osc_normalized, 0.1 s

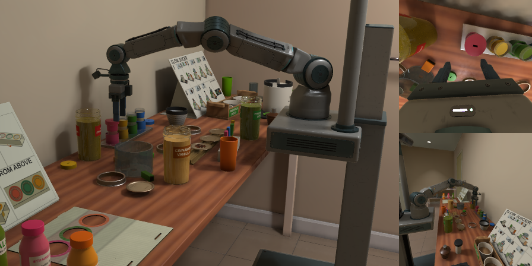R 712 232 126, 1 0 -100, 22 -98 0, 72. Base. Camera -125 1772 569, 31 -91 -28, -94 -33 3

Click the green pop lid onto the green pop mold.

[-0.081, 0.033, -0.022, 0.003, -0.001, 0.115, -0.32, 0.000, 0.000, 0.000]
